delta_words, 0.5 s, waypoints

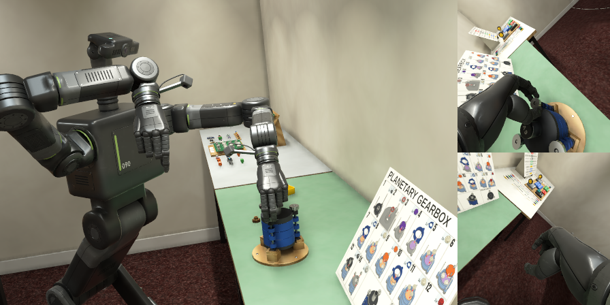R -182 275 1063, 0 100 0, 21 0 -98, 21, tips 15 22 124, 15 72 126, 6 44 74, -10 40 66, -22 39 59. L 48 490 1210, 0 100 1, -1 -1 100, 18, tips 17 -30 124, 24 -63 125, 6 -64 125, -9 -41 58, -21 -40 52. Base. Camera 628, -3 24 97, 99 12 0

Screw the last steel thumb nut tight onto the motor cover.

R right 0 close 1t500500500i500499500m500500500r500500500l500499499 L up 1 near 1 cw 51 close 18t499489497i499504499m500504499r499498498l500498498 B500500500
